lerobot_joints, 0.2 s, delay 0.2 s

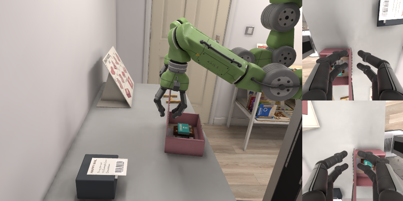R joints -1 -15 85 49 116 151 -56, 516 -195 201, 8 -2 -100, -99 10 -8, 23, tips 19 -20 147, 18 20 147, -18 20 147, -18 -20 147. L joints -12 -6 83 40 122 144 -50, 542 107 202, 9 -1 -100, 99 -7 9, 23, tips 19 20 147, 18 -20 147, -18 -20 146, -18 19 146. Torso joints 738. Base. Camera 615 801 543, -1 -92 -40, -100 -1 6
{"right_j1.pos": -1.0, "right_j2.pos": -15.5, "right_j3.pos": 85.2, "right_j4.pos": 49.2, "right_j5.pos": 116.2, "right_j6.pos": 151.0, "right_j7.pos": -56.3, "right_grip.pos": 19, "right_thumb_x.pos": 18.7, "right_thumb_y.pos": -19.7, "right_thumb_z.pos": 146.6, "right_index_x.pos": 18.4, "right_index_y.pos": 19.7, "right_index_z.pos": 146.6, "right_middle_x.pos": -18.4, "right_middle_y.pos": 19.7, "right_middle_z.pos": 146.7, "right_ring_x.pos": -18.4, "right_ring_y.pos": -19.7, "right_ring_z.pos": 146.6, "left_j1.pos": -11.5, "left_j2.pos": -6.4, "left_j3.pos": 82.6, "left_j4.pos": 39.9, "left_j5.pos": 122.3, "left_j6.pos": 143.9, "left_j7.pos": -49.5, "left_grip.pos": 18, "left_thumb_x.pos": 18.8, "left_thumb_y.pos": 19.5, "left_thumb_z.pos": 146.7, "left_index_x.pos": 18.4, "left_index_y.pos": -19.6, "left_index_z.pos": 146.9, "left_middle_x.pos": -18.4, "left_middle_y.pos": -19.5, "left_middle_z.pos": 146.4, "left_ring_x.pos": -18.4, "left_ring_y.pos": 19.4, "left_ring_z.pos": 146.2, "t1.pos": 738.5, "forward.pos": 0.0, "left.pos": 0.0, "turn_left.pos": 0.0}

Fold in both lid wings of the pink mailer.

{"right_j1.pos": -3.3, "right_j2.pos": -16.7, "right_j3.pos": 81.5, "right_j4.pos": 50.4, "right_j5.pos": 123.7, "right_j6.pos": 141.7, "right_j7.pos": -46.3, "right_grip.pos": 9, "right_thumb_x.pos": 18.7, "right_thumb_y.pos": -14.2, "right_thumb_z.pos": 146.4, "right_index_x.pos": 18.4, "right_index_y.pos": 12.6, "right_index_z.pos": 146.2, "right_middle_x.pos": -18.4, "right_middle_y.pos": 12.5, "right_middle_z.pos": 146.4, "right_ring_x.pos": -18.4, "right_ring_y.pos": -12.6, "right_ring_z.pos": 146.2, "left_j1.pos": -13.7, "left_j2.pos": -5.9, "left_j3.pos": 75.5, "left_j4.pos": 44.1, "left_j5.pos": 125.6, "left_j6.pos": 139.5, "left_j7.pos": -43.9, "left_grip.pos": 8, "left_thumb_x.pos": 18.8, "left_thumb_y.pos": 12.4, "left_thumb_z.pos": 146.6, "left_index_x.pos": 18.4, "left_index_y.pos": -13.7, "left_index_z.pos": 146.5, "left_middle_x.pos": -18.4, "left_middle_y.pos": -13.2, "left_middle_z.pos": 146.2, "left_ring_x.pos": -18.4, "left_ring_y.pos": 13.1, "left_ring_z.pos": 146.1, "t1.pos": 737.9, "forward.pos": 0.1, "left.pos": 0.1, "turn_left.pos": 0.0}
